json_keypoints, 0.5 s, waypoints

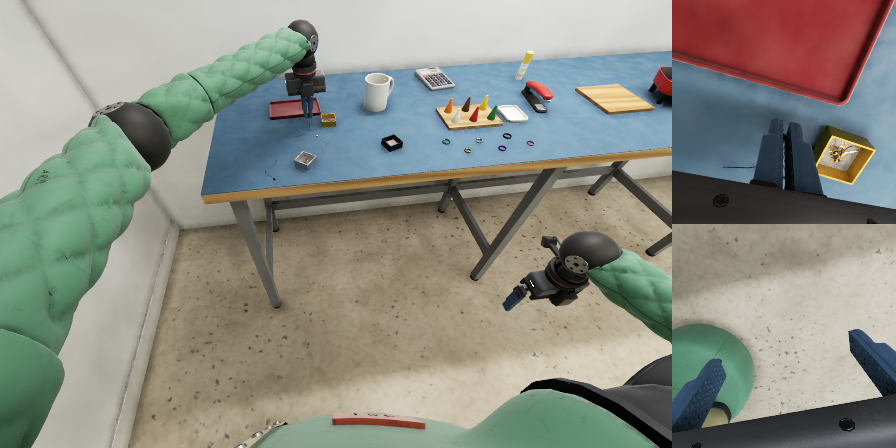R 369 -525 721, 0 0 -100, 0 -100 0, 110. L 1000 -51 892, 0 0 -100, 9 -100 0, 4. Camera 137 -17 1392, 62 -9 -78, -14 -99 0
{"right": {"points": [368.9, -524.8, 841.2, 368.6, -459.6, 721.3, 368.7, -589.6, 721.1]}, "left": {"points": [999.6, -50.5, 1011.7, 1000.8, -62.9, 891.7, 998.6, -38.8, 891.6]}}

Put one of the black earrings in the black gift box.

{"right": {"points": [368.7, -524.6, 841.2, 368.5, -459.5, 721.2, 368.6, -589.5, 721.1]}, "left": {"points": [996.2, -55.6, 1107.8, 997.1, -65.9, 987.8, 995.3, -45.9, 987.8]}}
